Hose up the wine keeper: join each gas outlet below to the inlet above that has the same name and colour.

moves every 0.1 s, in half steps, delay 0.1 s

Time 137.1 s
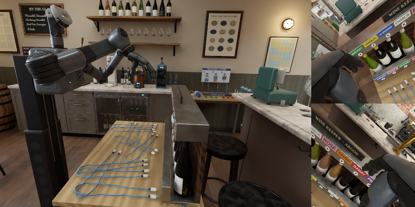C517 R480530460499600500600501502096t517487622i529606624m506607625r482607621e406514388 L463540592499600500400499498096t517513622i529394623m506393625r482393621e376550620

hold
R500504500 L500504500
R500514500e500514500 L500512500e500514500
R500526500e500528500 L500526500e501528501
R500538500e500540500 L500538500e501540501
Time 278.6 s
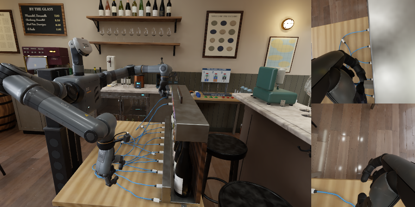C517 R463615386539580546454560435011t517527607i526566609m506543575r487541567e377524387 L521579551527573437541432439000t514461606i525445610m506455563r486457556e445533610

hold
hold
hold
hold
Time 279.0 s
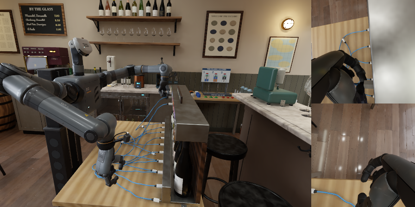C517 R463615386539580546454560435011t517527607i526566609m506543575r487541567e377524387 L521579551527573437541432439000t514461606i525445610m506455563r486457556e445533610

hold
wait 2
L507500496
L497500500t505490495i499516490
L497500500t504495497i499510493m500501503r500501502
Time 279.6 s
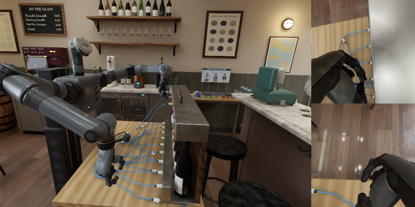C517 R463616386538580546454560435011t517527607i526566609m506543575r487541567e377524387 L521579551527573437541432439000t514461606i525445610m506455563r486457556e444533612

Lt503504500i500498497m500502507r500503506
R500500500 L497498500500502500500t503511503i501490499m500499508r500501507
R501500501 L499498501t502512503i501489499m500500509r500502508
Lt502511503i501490501
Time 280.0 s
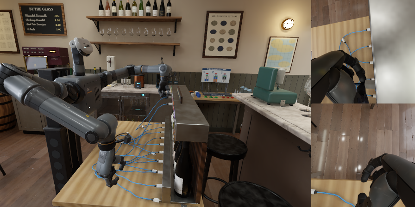C517 R463616386538580546453560435011t517527607i526566609m506543575r487541567e377524387 L520579551527573437540432439003t517467607i525440608m506456570r487459563e444533612

R501500501 Lt500504499i500497500r500501503
Lt500500499
Li500501500
hold
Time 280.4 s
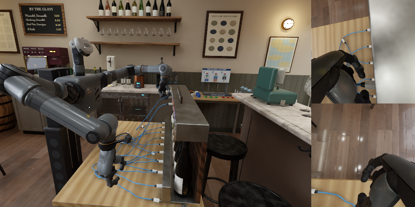C517 R464616386538580546454560435011t517527607i526566609m506543575r487541567e377524387 L520579551527573437540432439012t517474608i526434609m506456575r487460567e444533612

L499498501
L491488511
R499500499 L478478523
L451474529501496499500
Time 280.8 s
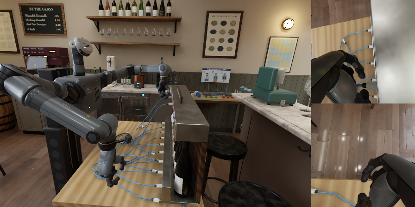C517 R464616386538580546454560435011t517527607i526566609m506543575r487541567e377524387 L519577553527573437540432439011t517473608i526434609m506456575r487460567e441532614

L424478533503490500500
L400488530510472502500
L387496525515456505500
L387502520517448506500
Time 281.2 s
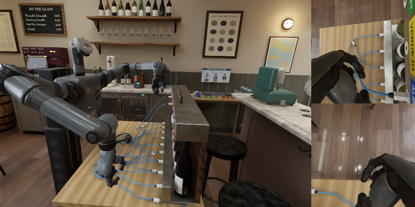C517 R463616386538580546454560435011t517527607i526566609m506543575r487541567e377524387 L502574560536576445549435442011t517473608i526434609m506456575r487460567e426529624

L396510520518446508500
R500500500 L414528525518446511500
L430546530517444512500
L454564532514444515500
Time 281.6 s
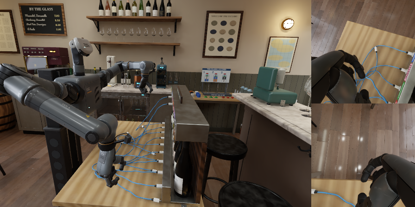C517 R463616386538580546454560435011t517527607i526566609m506543575r487541567e377524387 L480579567549584477575446462011t517473608i526434609m506456575r487460567e416527628

L473574533512444516500
L485578531512446516500e519512496
L492580529511446517500e523512495
L495578530508446517500
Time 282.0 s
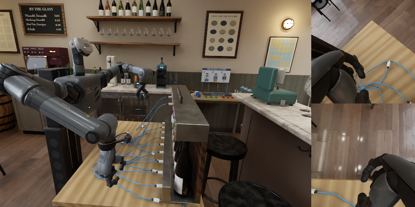C517 R463616386538580546454560435011t517527607i526566609m506543575r487541567e377524387 L475594574544590501589457488011t517473608i526434609m506456575r487460567e419530628

L495578532508446517500
L495580532506446519500
L495582530504446519500
L496584528501446518500
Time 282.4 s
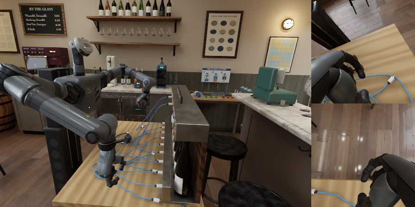C517 R463616386538580546454560435011t517527607i526566609m506543575r487541567e377524387 L473612581525594521592470525011t517473608i526434609m506456575r487460567e424536627

L498590524498446518500
L499596520495448518500
L499602517494448517500
L499604514494452514500
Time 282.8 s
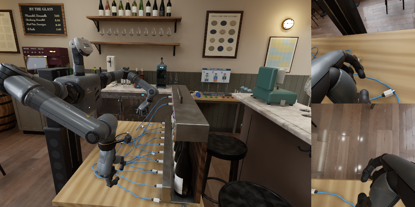C517 R463616386538580546454560435011t517527607i526566609m506543575r487541567e377524387 L472632586501597526578483560011t517473608i526434609m506456575r487460567e429545626

L500598511494460511500e519544491
L500580508495474507500
L500558506499488501500
L499530501499496499500
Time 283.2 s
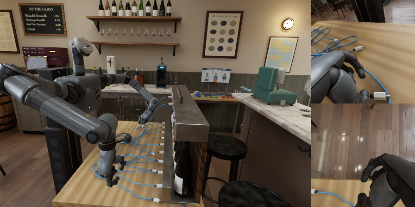C517 R464616386538580546454560435011t517527607i526566609m506543575r487541567e377524387 L471652589487597521561491579011t517473608i526434609m506456575r487460567e432554624

L500508500
hold
hold
L504510504500504500500
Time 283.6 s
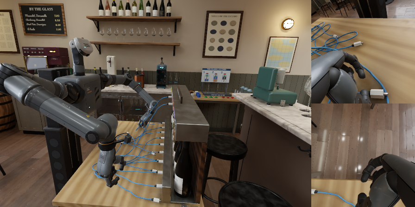C517 R463616386538580546454560435011t517527607i526566609m506543575r487541567e377524387 L471654589487597521560491580011t517473608i526434609m506456575r487460567e432555624

L505520509500508500500
L507528510500512500500
L507528510500512500500t500498499i500503500
L504524504500510500500t500496499i500505500
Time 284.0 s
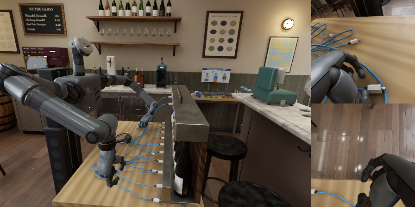C517 R463616386538580546454560435011t517527607i526566609m506543575r487541567e377524387 L473659590489597521565491576011t517473608i526434609m506456575r487460567e435558622

L501518501501506499500t500496500
L500510500501504499500t500497500i500505500
Lt500498500i500504500
Lt500498500i500504501
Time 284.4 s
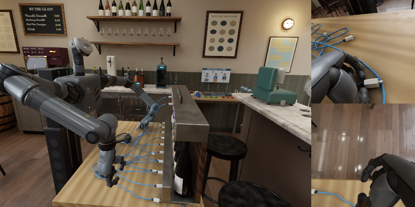C517 R463616386538580546454560435011t517527607i526566609m506543575r487541567e377524387 L473661591490597522568491573004t517469608i525440608m506456575r487460567e436560621

Lt500498500i500504501
Lt500501500i500500501
Lt501497498i500503498m500500498r500500499
Lt501491495i499507495m500500497r500500497
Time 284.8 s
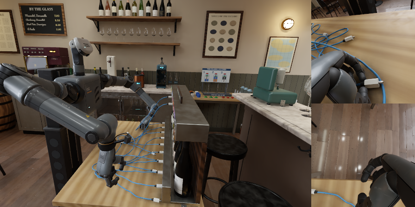C517 R463616386538580546454560435011t517527607i526566609m506543575r487541567e377524387 L473661590490597522568491573002t517469608i525443609m506456575r487460567e436560621

Lt501488495i499510494
Lt501492497i499506496m500500497r500500497
Li500507497m500500497r500500497
Lt502497500i500503500m500500497r500500497
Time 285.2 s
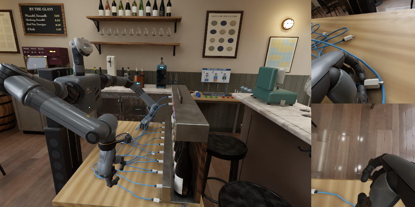C517 R463616386538580546454560435011t517527607i526566609m506543575r487541567e377524387 L473662591490597522568491573000t517464606i525446607m506456571r487460563e436560621

Li500504500m500500497r500500497
Lt501496499i499505499m500500497r500500497
Lt501493497i499507497m500500497
Lt502491497i500508496m500500497r500499498
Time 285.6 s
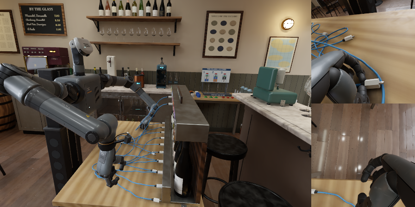C517 R463616386538580546454560435011t517527607i526566609m506543575r487541567e377524387 L473662591490597522568491573000t517465607i525446608m506456567r487460559e436560621

Lt502490496i499509495m500500497
Lt502489495i499510494m500499498r500499499
Lt503488495i499511494m500499498r500499499
L499498501r500499499
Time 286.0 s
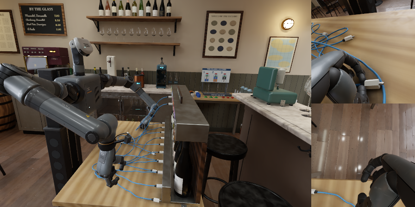C517 R463616386538580546454560435011t517527607i526566609m506543575r487541567e377524387 L473662591490597522568490573000t516464607i525447608m506455564r487459558e436560621

L494480500r500499499
L490460501501504499500t503489495i499510494r500499499
L486436499503516494500t502493497i499507497
L485416498507528493500t502494498i499505498
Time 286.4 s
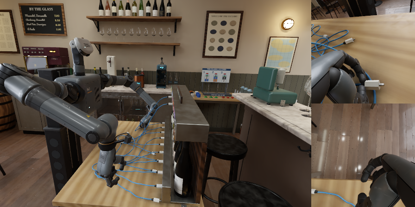C517 R464616386538580546454560435011t517527607i526566609m506543575r487541567e377524387 L471656591492597523570489571000t516464607i525447608m506455563r486457556e433554624

L489402494519538496500i499506497
L496400493530542497500t503492496i500508495
L506404492537542493500t503490496i499509495
L512410489539540492500t503489495i499510494
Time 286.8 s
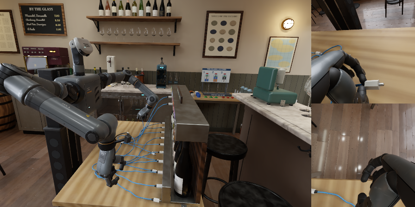C517 R463616386538580546454560435011t517527607i526566609m506543575r487541567e377524387 L471633590508591541587474541000t516464607i524447609m506455563r486457556e432543624

L516410488533542489500t503488494i499511493
L519410488523546484500t504487493i499512492
L520408489512550481500e482452501
L519410491502552482500i499512492
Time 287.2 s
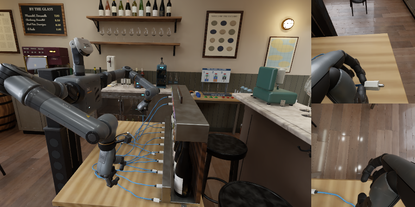C517 R463616386538580546454560435011t517527607i526566609m506543575r487541567e377524387 L476613588535580549591458504000t515464607i524447609m506455563r486457556e431534623

L519412491496554484500
L520412492492554486500
L521412494489554488500
L521414494488552490500
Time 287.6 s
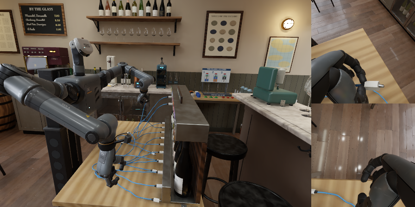C517 R463616386538580546454560435011t517527607i526566609m506543575r487541567e377524387 L480596586557577528582449475000t515464607i524447609m506455563r486457556e419527627

L520410492488554490500
L522408491486554491500
L526404492485554492500
L533406500483554494500
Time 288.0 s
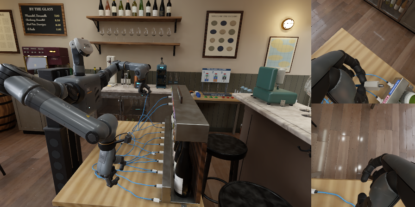C517 R463616386538580546454560435011t517527607i526566609m506543575r487541567e377524387 L486576583567574495563439451000t515464607i524447609m506455563r486457556e406525630

L549432523483554497500
L563466545483554502500
L557506553483552513500
L543534550485548525500
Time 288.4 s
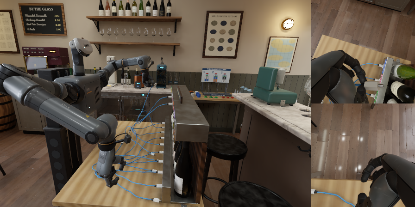C517 R463616386538580546454560435011t517527607i526566609m506543575r487541567e377524387 L496564588558571459541432439000t515464607i524447609m506455563r486457556e403526630

L536548548489542532500
L535550547492536532500
L532546541496526525500e557504485
L524536532499514514500
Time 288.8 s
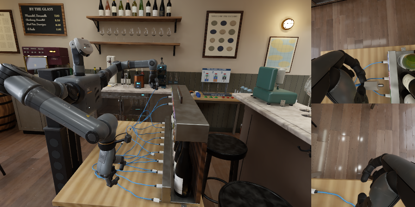C517 R464616386538580546454560435011t517527607i526566609m506543575r487541567e377524387 L504575598523576439538436433000t515464607i524447609m506455563r486457556e415527628

L511518517
hold
L499498501
hold
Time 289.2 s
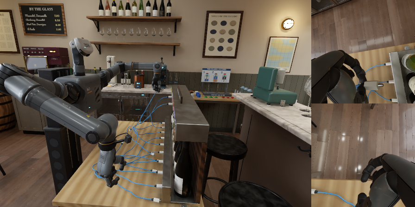C517 R463616386538580546454560435011t517527607i526566609m506543575r487541567e377524387 L505578600520577439537436432000t515464607i524447609m506455563r486457556e418527627

hold
hold
hold
L520502498498500504500
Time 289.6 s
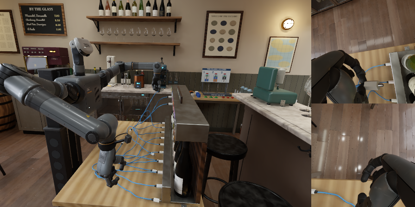C517 R464616386538580546454560435011t517527607i526566609m506543575r487541567e377524387 L506578601520577439537437432000t515464607i524447609m506455563r486457556e418527627

L544506495498500510500
L558512492500500511500
L561514492500498511500
L550510495500498508500
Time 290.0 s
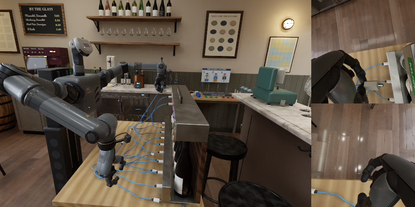C517 R463616386538580546454560435011t517527607i526566609m506543575r487541567e377524387 L515580599515577438542439433000t515464607i524447609m506455563r486457556e432530621

L533504497500500506500
L521500499
L516498499500498497500
L514496501498492486500
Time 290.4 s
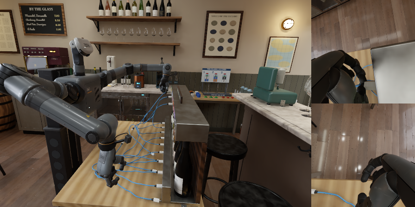C517 R463616386538580546454560435011t517527607i526566609m506543575r487541567e377524387 L522581599513578438544440434000t515463607i524447609m506455563r486457556e438531616

L516492499494488476500
L521490497494492481500
L526490492496496490500
L530494488
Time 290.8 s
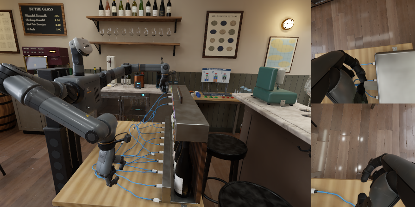C517 R463615386538580546454560435011t517527607i526566609m506543575r487541567e377524387 L524579599525574437542433438000t514461606i525445610m506455563r486457556e435531619

R504504496 L533496486499500496500
R504504496 L530496486
L525498488
L525498488
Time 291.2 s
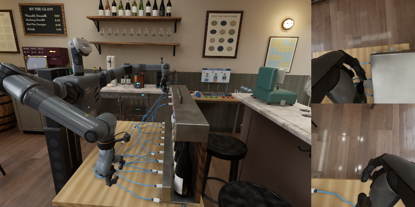C517 R462615386538580546454560435011t517527607i526566609m506543575r487541567e377523387 L525579599527573437542433439000t514460606i525444610m506455563r486457556e436531619

hold
L522498488
L509498495
L497500500t505491496
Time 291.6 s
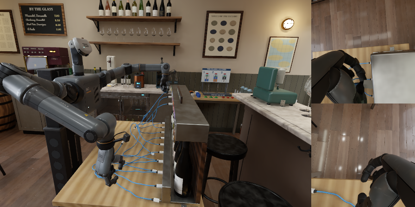C517 R463615386538580546454560435011t517527607i526566609m506543575r487541567e377523387 L525579599527573437541432439000t515460606i525444610m506455563r486457556e435531619

L494500500t504496498i499510494m500501503r500501502
R503502500 L497498500t503505501i500499498m500502507r500501505
Lt502511502i501491499m500499508r500502509
R504500502 L499498499t502512503i501489500m500500509r500501508
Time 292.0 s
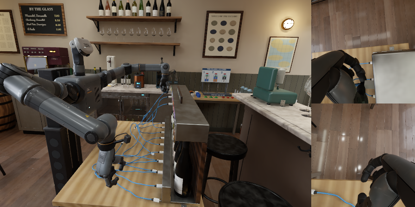C517 R463616386538580546453560435011t517527607i526566609m506543575r487541567e376524387 L525579599526573437540432439000t516465606i525442608m506456569r487459561e434531620

L500500500t502512503i501490500
R503500503 Lt501504500i501496500r500500502
Lt500500499i500500499
Li500501500
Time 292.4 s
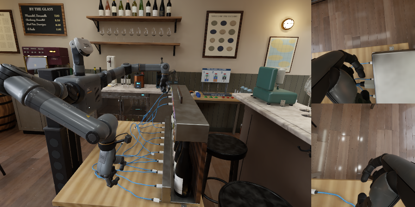C517 R464616386538580546453560435011t517527607i526566609m506543575r487541567e377524387 L524579599526573437540432439012t518474608i526434608m506456575r487459566e433531620

hold
R499500499 L499496501
L491486508
R499500499 L478476515
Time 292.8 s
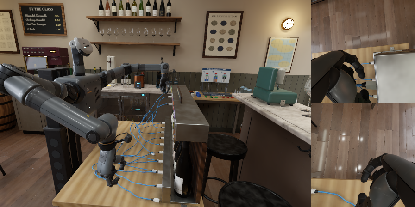C517 R464616386538580546454560435011t517527607i526566609m506543575r487541567e377524387 L524578600527573437540432439012t517473608i526434609m506456575r487459566e432530621

R496500498 L453476505
L428480490503502500500
L406486472506508500500
L394494456508512500500
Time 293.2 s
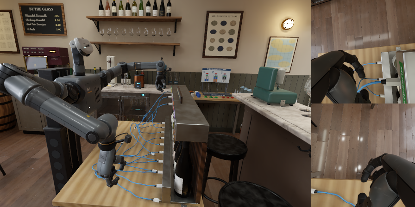C517 R463616386538580546454560435011t517527607i526566609m506543575r487541567e377524387 L509573598526574438538433436012t517473608i526434609m506456575r487459566e419528627

L390500449513514502500
L392504445514516501500
L404512431514518501500
L421524418516518499500
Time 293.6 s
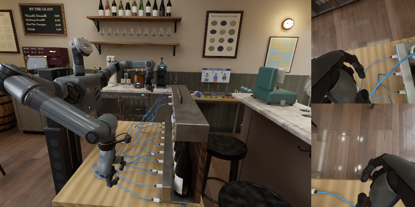C517 R463616386538580546454560435011t517527607i526566609m506543575r487541567e377524387 L486575586520580443530440426012t517473608i526434609m506456575r487459566e404526631

L456542402517520501500
L488554393518520499500e573496482
L511560389517520498500
L520560389517520495500
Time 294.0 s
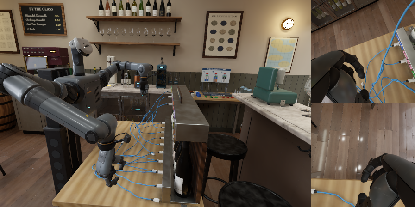C517 R463616386538580546454560435011t517527607i526566609m506543575r487541567e377524387 L481585564513587452518450415012t517473608i526434609m506456575r487459566e417526627

L520562392517520495500
L518558393519522494500
L517560394517522492500
L517560392517520492500e600514405
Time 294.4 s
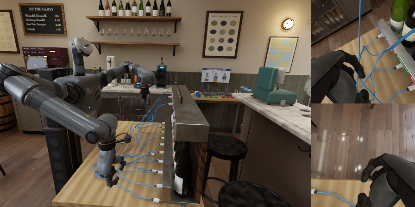C517 R463616386538580546454560435011t517527607i526566609m506543575r487541567e377524387 L485599541510592462501462407012t517473608i526434609m506456575r487459566e442528612

L518560390516520491500e590516392
L518560393516520491500e576520385
L517562392516520491500
L517562394513518491500
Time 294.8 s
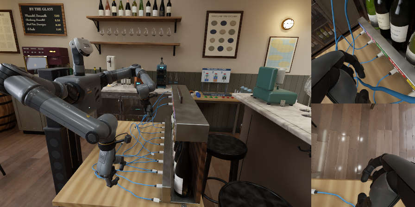C517 R463616386538580546454560435011t517527607i526566609m506543575r487541567e377524387 L489612518511596473485475404012t517473608i526434609m506456575r487459566e460533587

L515572402512518489500
L514582416512516489500
L512596431510514490500
L511604444509514492500
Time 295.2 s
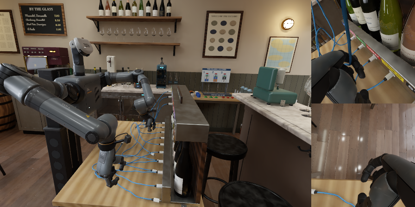C517 R463616386538580546454560435011t517527607i526566609m506543575r487541567e377524387 L492631499515597481472485405012t517473608i526434609m506456575r487459566e465544562

L507600458507512493500
L505594468505510493500
L502582476502506496500i500501501
L499568482
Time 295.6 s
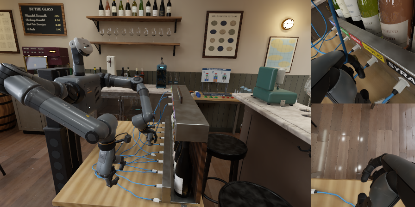C517 R463616386538580546454560435011t517527607i526566609m506543575r487541567e377524387 L494648492519597484465492407011t517473608i526434609m506456575r487459566e464555549

L496546490499500501500
hold
hold
Li500500499
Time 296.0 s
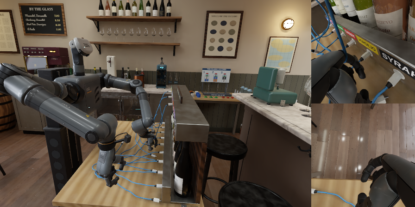C517 R463616386538580546454560435011t517527607i526566609m506543575r487541567e377524387 L495651491519597485464492407011t517473608i526435610m506456575r487459566e463557547

hold
hold
hold
hold
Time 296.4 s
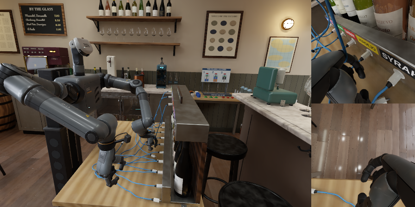C517 R463616386538580546454560435011t517527607i526566609m506543575r487541567e377524387 L495652491519597485464492407011t517473608i526434609m506456575r487459566e463557547

hold
hold
hold
hold
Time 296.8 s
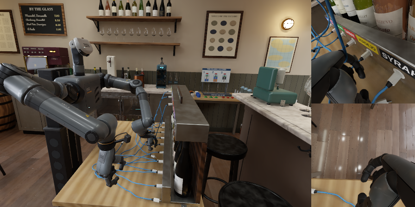C517 R463616386538580546454560435011t517527607i526566609m506543575r487541567e377524387 L495652491519597485464492407011t517473608i526434609m506456575r487459566e463557547

hold
hold
Lm500499500
hold
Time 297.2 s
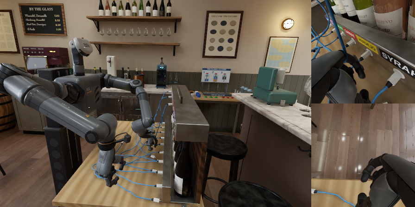C517 R463616386538580546454560435011t517527607i526566609m506543575r487541567e377524387 L495652491519597485464492407011t517473608i526434609m506456575r487459566e463557547

hold
L496500504t500505500i501495500
L494478511t500510500i501488500
L494456517t500515504i502481504
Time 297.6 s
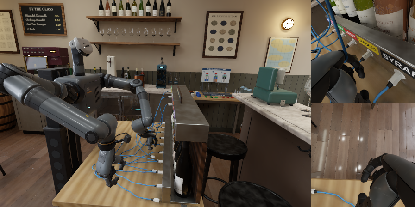C517 R463616386538580546454560435011t517527607i526566609m506543575r487541567e377524387 L494649491518597484464492407018t517477608i526429609m506456575r487459566e464555549

L495432524t500516511i502475512m500501500
L495418530t500513513i502476513
R501498501 L495416532i501492509
R501500501 L496420539i499505503
